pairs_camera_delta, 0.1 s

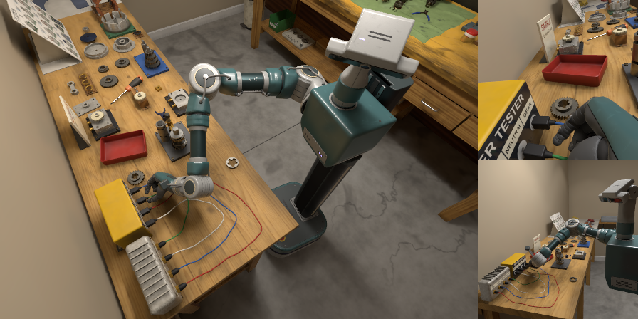R -312 124 853, -68 63 37, -45 -76 47, 10, tips 15 29 124, 15 64 125, 7 43 74, -10 40 66, -22 39 60. Base. Camera 849, 3 -53 -85

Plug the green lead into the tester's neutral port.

position x=+0 y=+1 z=+0 rotation rx=+0.0 ry=+0.1 rz=+0.0 grip=-2 thumb thumb_x=+0 thumb_y=+2 thumb_z=+0 index index_x=+0 index_y=-2 index_z=+0 middle middle_x=+0 middle_y=+0 middle_z=+0 ring ring_x=+0 ring_y=+0 ring_z=+0 little little_x=+0 little_y=-1 little_z=+0 | base forward=+0 left=+0 turn_left=+0.0
